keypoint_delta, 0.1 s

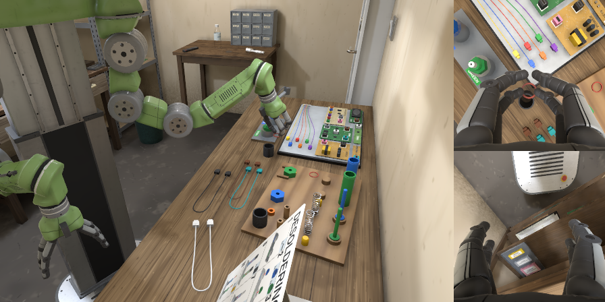R -414 633 555, 0 100 0, 78 0 63, 126, tips 18 -74 147, 18 74 147, -18 74 147, -18 -74 147. L 186 527 1033, 36 91 21, 52 -1 -86, 4, tips 18 11 144, 18 -9 144, -18 -17 147, -18 17 147. Base. Camera 1427, -1 51 86, 100 3 0

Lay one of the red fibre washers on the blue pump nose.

R500500500 L506494552501499505493499510t500500500i500500501m500509497r500492497 B500500500
